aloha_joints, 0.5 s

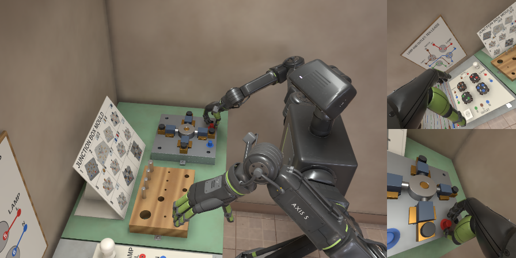R joints 99 98 -119 128 -141 68 -97, 354 -458 73, -1 -1 -100, 78 -63 -1, 28, tips 16 25 124, 24 68 125, 7 68 125, -10 42 58, -22 40 53. L joints 13 114 30 103 112 -89 24, 351 389 471, 0 0 -100, -100 0 0, 96, tips 15 12 123, 21 -106 124, 4 -106 125, -13 -107 122, -28 -104 102. Torso joints 425. Base. Camera 349 936 1173, 5 -77 -63, -100 -9 3
[0.219, 1.986, 0.525, 1.798, 1.952, -1.546, 0.417, 1.00, 0.015, 0.012, 0.123, 0.021, -0.106, 0.124, 0.004, -0.106, 0.125, -0.013, -0.107, 0.122, -0.028, -0.104, 0.102, 1.735, 1.705, -2.081, 2.230, -2.468, 1.179, -1.687, 0.29, 0.016, 0.025, 0.124, 0.024, 0.068, 0.125, 0.007, 0.068, 0.125, -0.010, 0.042, 0.058, -0.022, 0.040, 0.053, 0.425, 0.000, 0.000, 0.000]

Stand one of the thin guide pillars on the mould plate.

[0.218, 1.986, 0.526, 1.798, 1.952, -1.546, 0.417, 1.00, 0.015, 0.012, 0.123, 0.021, -0.106, 0.124, 0.004, -0.106, 0.125, -0.013, -0.107, 0.122, -0.028, -0.104, 0.102, 1.756, 1.731, -2.016, 2.255, -2.404, 1.231, -1.747, 0.31, 0.016, 0.024, 0.125, 0.024, 0.069, 0.126, 0.007, 0.070, 0.125, -0.010, 0.041, 0.064, -0.021, 0.040, 0.058, 0.425, 0.000, 0.000, 0.000]
